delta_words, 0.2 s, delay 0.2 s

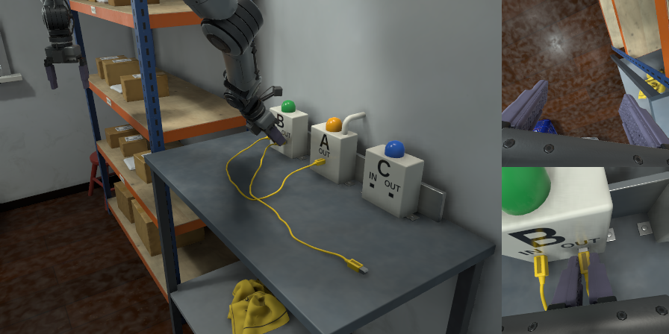R 70 474 1228, 53 79 32, 52 0 -86, 14. L -595 325 1384, 0 100 0, 100 0 -3, 94. Base. Camera 1337, -1 42 91, 100 3 0

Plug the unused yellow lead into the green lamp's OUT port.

R right 17 up 4 away 9 tipaway 0 close 14 L right 1 away 1 tipaway 0 B500500500
